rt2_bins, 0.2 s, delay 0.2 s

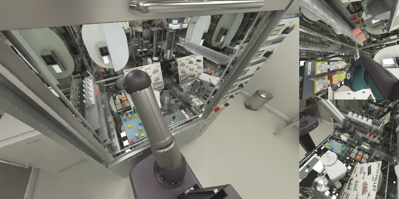R 730 92 177, 30 -31 -90, 70 71 -1, 7, tips 15 31 124, 16 61 125, 7 45 63, -10 43 56, -22 41 51. Base. Camera 16 120 785, 63 -29 -72, -42 -91 0

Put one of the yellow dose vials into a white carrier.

0 160 136 122 129 128 123 255 128 128 128 128 128 128 128 128 128 128 128 128 128 128 128 128 128 128
